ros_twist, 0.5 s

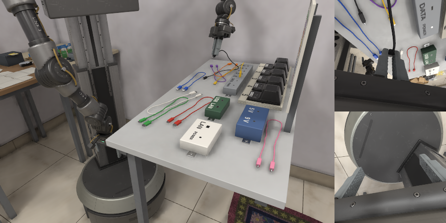R 130 -71 506, -20 6 -98, -76 -64 11, 110. L 262 499 952, 16 -37 -91, 97 -10 22, 10. Base. Camera 1084 -253 1239, -76 43 -48, 51 86 -4

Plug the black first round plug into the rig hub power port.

right_twist: {linear: {x: 0.000, y: 0.000, z: 0.000}, angular: {x: 0.00, y: 0.00, z: 0.00}}
right_gripper: {position: 0.110}
left_twist: {linear: {x: 0.110, y: -0.030, z: 0.022}, angular: {x: 0.79, y: -0.31, z: -0.58}}
left_gripper: {position: 0.000}
cmd_vel: {linear: {x: 0.000, y: 0.000}, angular: {z: 0.000}}
